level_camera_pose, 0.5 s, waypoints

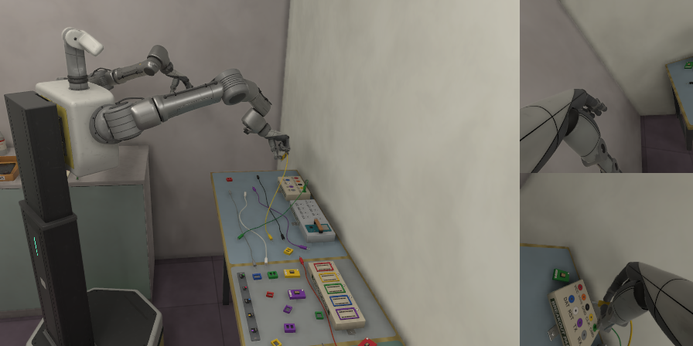R 146 746 1761, 33 90 -29, 81 -11 58, 0, tips 18 40 122, 19 60 123, 7 49 68, -11 47 60. L -353 567 2031, 0 100 0, -71 0 -71, 104, tips 9 10 133, 25 -112 135, 7 -113 135, -11 -113 131. Base. Camera 901, 2 42 91, 100 -5 0
R536687690533590471581489558000t500500500i500500500m500500500r500500500 L412642758500600500429500429104t500500500i500500500m500500500r500500500 B500500500

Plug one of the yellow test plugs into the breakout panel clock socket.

R558695679555563446574494567001t502522490i504480488m500499501
